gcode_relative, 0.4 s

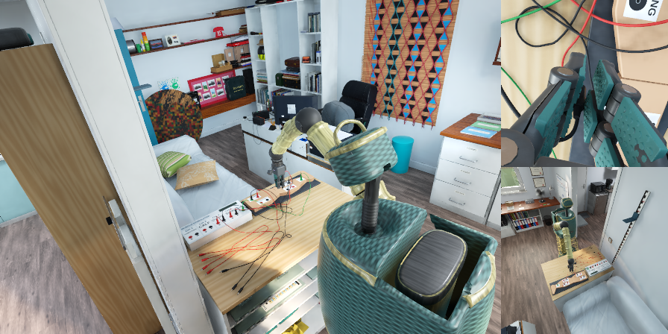R 834 -403 972, -1 -1 -100, 95 -32 -1, 11. Base. Camera -257 654 1954, 69 -54 -48, -66 -74 -13

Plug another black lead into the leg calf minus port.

G91 G1 X30.3 Y-81.9 Z-16.0 A-9.9 B3.4 C0.8 S0.0
